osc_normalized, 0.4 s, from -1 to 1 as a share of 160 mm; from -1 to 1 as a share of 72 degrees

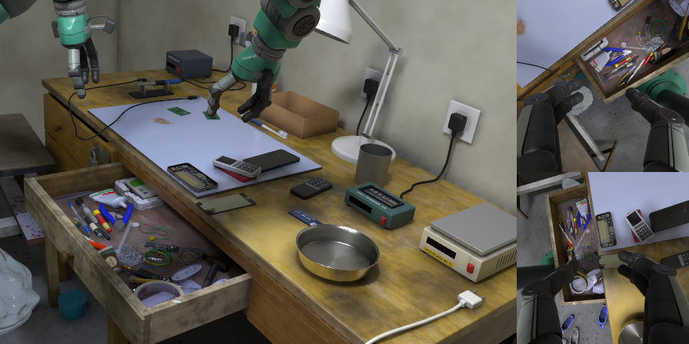R 721 -105 320, 1 45 -90, 95 -29 -14, 55, tips 0 -42 146, 12 30 147, -12 30 147. L 610 214 300, 17 -7 -98, -72 -68 -8, 61, tips 0 42 146, 12 -37 147, -12 -37 147. Camera -89 -835 705, 71 57 -42, 66 -74 12

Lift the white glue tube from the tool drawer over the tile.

[0.178, 0.225, -0.035, 0.127, 0.294, -0.481, 0.58, 0.000, 0.091, 0.001, 0.000, -0.043, 0.001, 0.000, -0.043, 0.001, 0.037, 0.012, -0.227, 0.002, -0.052, -0.219, 0.12, 0.000, -0.010, 0.000, 0.000, 0.000, 0.000, 0.000, 0.000, 0.000]
